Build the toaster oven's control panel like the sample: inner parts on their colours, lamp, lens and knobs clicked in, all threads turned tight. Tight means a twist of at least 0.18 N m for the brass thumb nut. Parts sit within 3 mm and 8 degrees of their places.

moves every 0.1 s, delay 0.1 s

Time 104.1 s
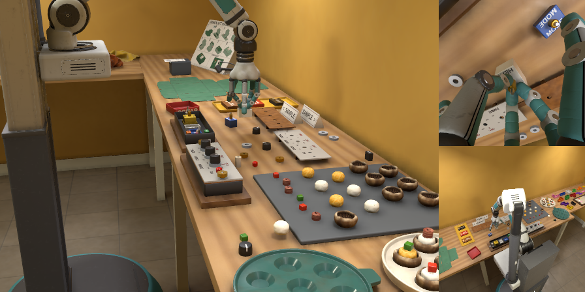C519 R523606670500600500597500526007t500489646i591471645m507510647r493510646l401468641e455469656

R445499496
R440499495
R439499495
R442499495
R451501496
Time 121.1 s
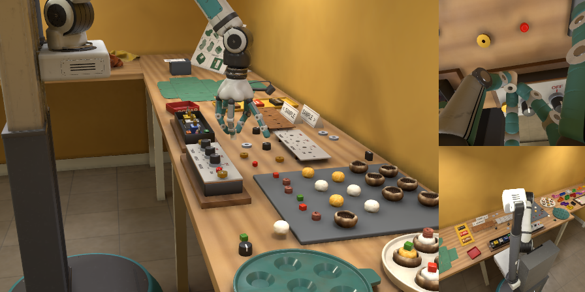C519 R513604595495600499429496429013t500485647i602467638m508511646r491512647l399467639e451468620

R483497524503447499500i494502504r503492497l506502504
R483500524502447499500i494502504m497495498r504492496l506503504
R483499523502447498500l506502503
R482499523502447498500i497501502
R482499523502447498500l504501502
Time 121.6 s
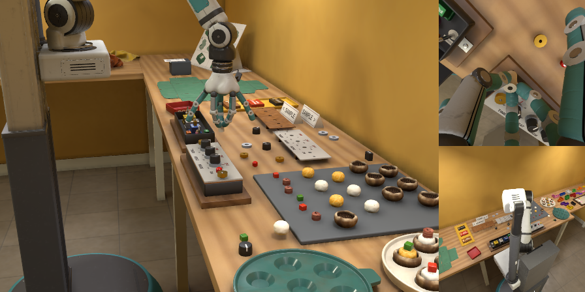C519 R504602608499600500520500402012t500485647i596469642m507510647r491512648l407470643e445460626

R483499524501447498500m498496497r503492496l503501502
R483499524501448498500
R483499523501448497500
R483499523500447497500
R482500523499447497500
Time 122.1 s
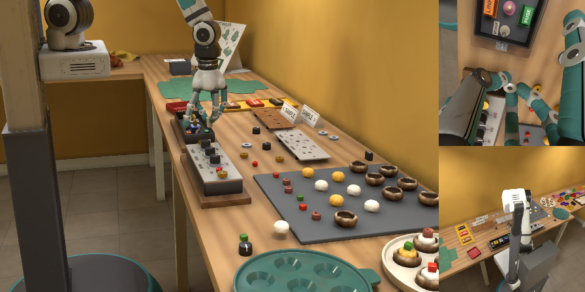C519 R495602620502600502593498463012t500485647i594470643m507510646r491512648l410471645e439455631

R483499523499448497500
R485499520500451497500
R488499516499457497500
R491501511499471498500
R495502506500484499500
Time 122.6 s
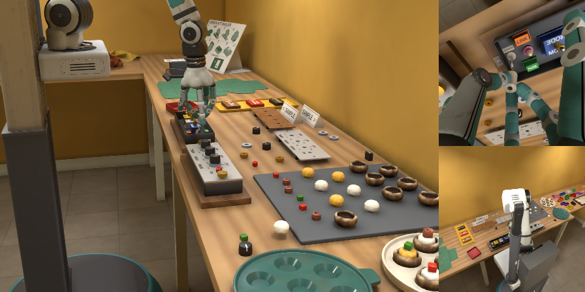C519 R487602631506600503588493548012t500485647i594470643m507510646r491512648l410471645e435451636

hold
R499500500500499500500
R499499499500500500500
hold
hold
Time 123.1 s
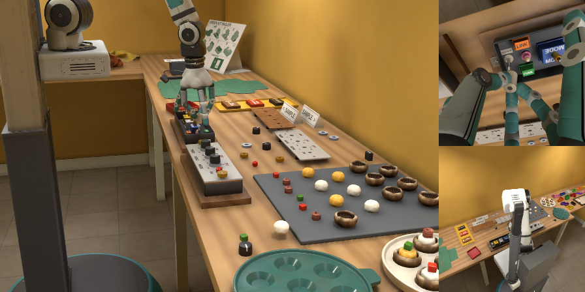C519 R487603632506600504583493555012t500485647i594470643m507510646r491512648l410471645e435451637

Rm499497499
hold
hold
R499500499
hold
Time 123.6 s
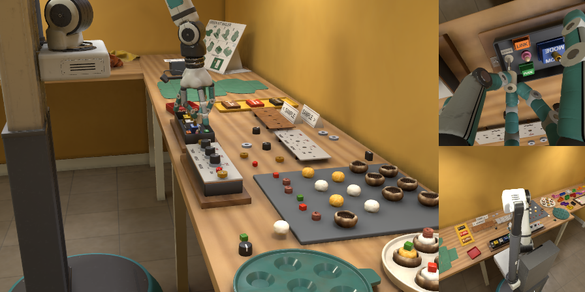C519 R487603632506600504583493555012t500485647i594470643m508511647r491512648l410471645e434451637

hold
hold
R499500499498500500500
R498501500496500499500
R498502501495500498500
R498502501494500498500
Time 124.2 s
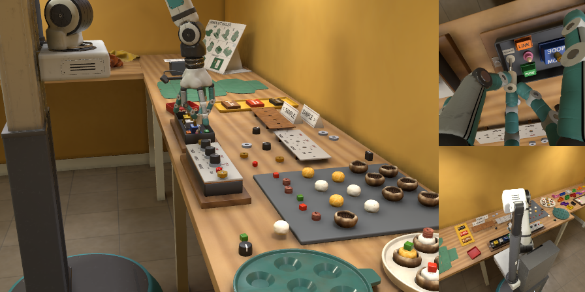C519 R487603632506600501583494555012t500485647i594470643m508511647r491512648l410471645e435451637

R499502500
R499504500498500499500
R500505499
R499505499
R499505499
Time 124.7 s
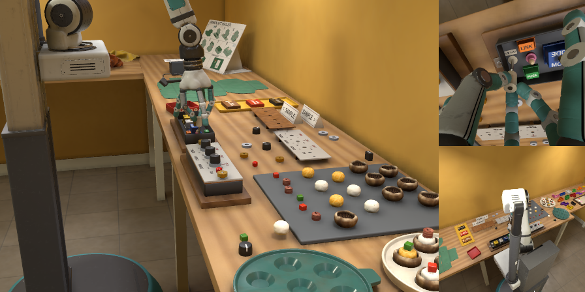C519 R487606632509599495583496556012t500485647i594470643m508511647r491512648l410471645e436452639

R499505500
R499503500
R499501499
hold
hold
